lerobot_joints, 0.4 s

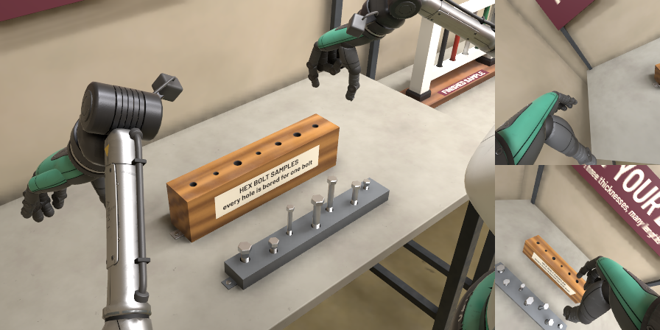R joints 87 82 -49 118 78 -94 43, 441 -358 333, 0 0 -100, 98 -21 0, 40, tips 15 9 124, 15 83 125, 6 44 74, -10 40 66, -21 39 60. L joints 98 35 -60 89 63 -97 45, 577 144 354, 0 0 -100, -100 0 0, 96, tips 15 12 123, 21 -106 124, 4 -106 125, -13 -107 122, -28 -104 102. Torso joints 279. Base. Camera 132 515 837, 39 -70 -60, -88 -48 -1
{"right_j1.pos": 86.8, "right_j2.pos": 82.1, "right_j3.pos": -48.7, "right_j4.pos": 117.7, "right_j5.pos": 77.6, "right_j6.pos": -93.9, "right_j7.pos": 43.1, "right_grip.pos": 41, "right_thumb_x.pos": 15.3, "right_thumb_y.pos": 8.6, "right_thumb_z.pos": 124.4, "right_index_x.pos": 15.5, "right_index_y.pos": 83.1, "right_index_z.pos": 125.2, "right_middle_x.pos": 6.1, "right_middle_y.pos": 43.6, "right_middle_z.pos": 74.3, "right_ring_x.pos": -9.8, "right_ring_y.pos": 40.1, "right_ring_z.pos": 65.9, "right_little_x.pos": -21.1, "right_little_y.pos": 39.4, "right_little_z.pos": 60.1, "left_j1.pos": 98.1, "left_j2.pos": 35.5, "left_j3.pos": -60.3, "left_j4.pos": 88.9, "left_j5.pos": 62.6, "left_j6.pos": -97.0, "left_j7.pos": 44.5, "left_grip.pos": 100, "left_thumb_x.pos": 15.1, "left_thumb_y.pos": 12.0, "left_thumb_z.pos": 123.1, "left_index_x.pos": 21.1, "left_index_y.pos": -105.7, "left_index_z.pos": 124.2, "left_middle_x.pos": 4.0, "left_middle_y.pos": -106.2, "left_middle_z.pos": 125.3, "left_ring_x.pos": -12.5, "left_ring_y.pos": -106.9, "left_ring_z.pos": 121.5, "left_little_x.pos": -28.1, "left_little_y.pos": -104.4, "left_little_z.pos": 102.2, "t1.pos": 278.8, "forward.pos": 0.0, "left.pos": 0.0, "turn_left.pos": 0.0}

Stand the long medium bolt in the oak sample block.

{"right_j1.pos": 78.2, "right_j2.pos": 87.2, "right_j3.pos": -54.0, "right_j4.pos": 126.2, "right_j5.pos": 67.5, "right_j6.pos": -90.1, "right_j7.pos": 62.5, "right_grip.pos": 20, "right_thumb_x.pos": 15.2, "right_thumb_y.pos": 24.0, "right_thumb_z.pos": 124.4, "right_index_x.pos": 15.5, "right_index_y.pos": 71.1, "right_index_z.pos": 125.2, "right_middle_x.pos": 6.5, "right_middle_y.pos": 43.0, "right_middle_z.pos": 74.8, "right_ring_x.pos": -9.7, "right_ring_y.pos": 40.2, "right_ring_z.pos": 65.6, "right_little_x.pos": -20.9, "right_little_y.pos": 39.4, "right_little_z.pos": 60.0, "left_j1.pos": 98.2, "left_j2.pos": 35.5, "left_j3.pos": -60.3, "left_j4.pos": 88.9, "left_j5.pos": 62.6, "left_j6.pos": -97.0, "left_j7.pos": 44.5, "left_grip.pos": 100, "left_thumb_x.pos": 15.1, "left_thumb_y.pos": 12.0, "left_thumb_z.pos": 123.1, "left_index_x.pos": 21.1, "left_index_y.pos": -105.7, "left_index_z.pos": 124.2, "left_middle_x.pos": 4.0, "left_middle_y.pos": -106.2, "left_middle_z.pos": 125.3, "left_ring_x.pos": -12.5, "left_ring_y.pos": -106.9, "left_ring_z.pos": 121.5, "left_little_x.pos": -28.1, "left_little_y.pos": -104.4, "left_little_z.pos": 102.2, "t1.pos": 278.8, "forward.pos": 0.0, "left.pos": 0.0, "turn_left.pos": 0.0}
